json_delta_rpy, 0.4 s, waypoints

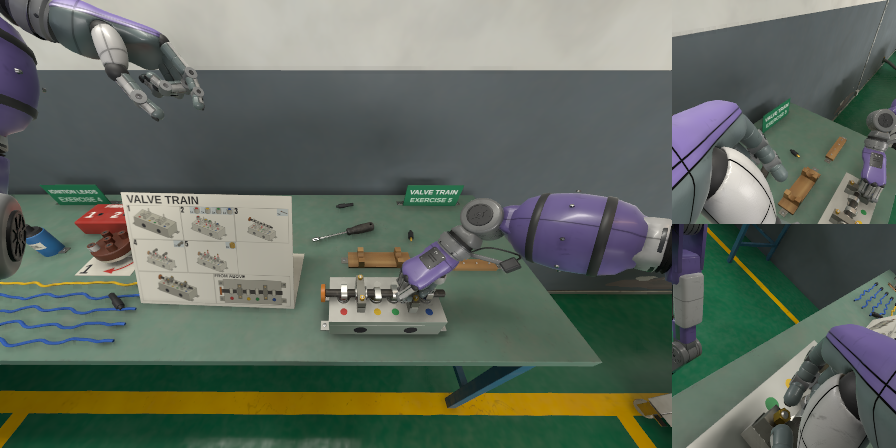R 378 -177 110, -1 4 -100, -33 94 5, 9, tips 17 30 107, 18 65 108, 7 43 74, -10 40 66. L 461 224 489, -40 -49 -78, -77 64 0, 25, tips 15 -19 125, 15 -75 125, 6 -43 74, -10 -40 66. Base. Head 0 42. Camera 116 0 577, 74 0 -67, 0 -100 0

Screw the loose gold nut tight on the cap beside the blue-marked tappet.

{"right": {"position": {"x": -3.4, "y": 1.4, "z": -0.8}, "rotation": {"roll": -0.1, "pitch": 0.4, "yaw": 45.4}, "index": {"index_x": -0.7, "index_y": 0.3, "index_z": -0.1}, "middle": {"middle_x": 0.0, "middle_y": 0.5, "middle_z": -0.7}, "ring": {"ring_x": 0.0, "ring_y": -0.1, "ring_z": -0.3}}, "left": {"position": {"x": 0.1, "y": 0.0, "z": -0.5}, "rotation": {"roll": 0.0, "pitch": 0.1, "yaw": 0.0}, "thumb": {"thumb_x": 0.1, "thumb_y": -0.1, "thumb_z": 0.0}, "index": {"index_x": -0.1, "index_y": 0.2, "index_z": 0.0}, "middle": {"middle_x": 0.0, "middle_y": -0.1, "middle_z": 0.2}, "ring": {"ring_x": 0.0, "ring_y": 0.0, "ring_z": 0.1}}, "base": {"forward": 0.0, "left": 0.1, "turn_left": 0.0}, "head": {"pan": -0.1, "tilt": -0.1}}
